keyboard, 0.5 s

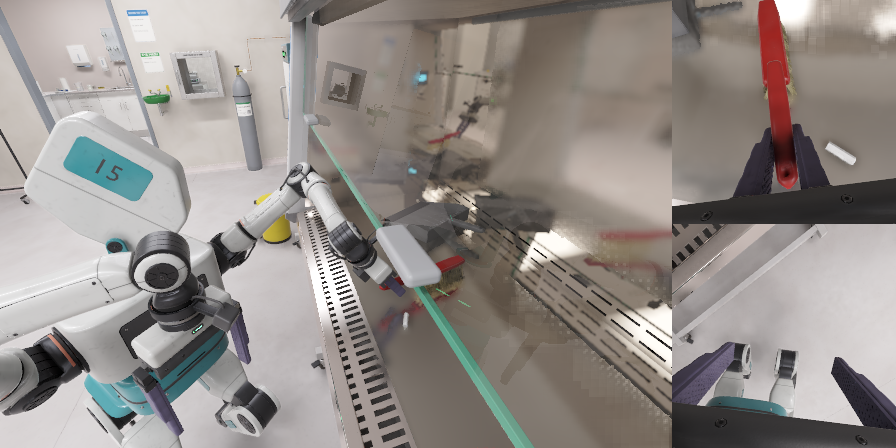R -227 481 316, 0 100 0, -53 0 -85, 128. L 139 581 656, 52 81 26, 46 -1 -89, 23. Camera 629, -2 49 87, 100 5 0

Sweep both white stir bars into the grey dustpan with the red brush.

L> a44 w56 e2 x23
